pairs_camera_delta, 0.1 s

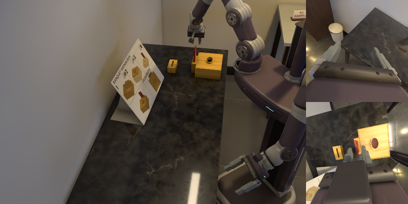R 258 -360 1892, 13 39 91, 97 12 -19, 29. L 307 296 1219, -79 56 27, -25 -68 69, 94. Base. Camera 1226, -5 -74 -67

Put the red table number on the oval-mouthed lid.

R: position x=+9 y=-14 z=-32 rotation rx=-0.4 ry=+0.2 rz=-0.1 | L: position x=+0 y=+0 z=+0 rotation rx=+0.1 ry=+0.0 rz=+0.0 | base forward=+0 left=+0 turn_left=+0.0
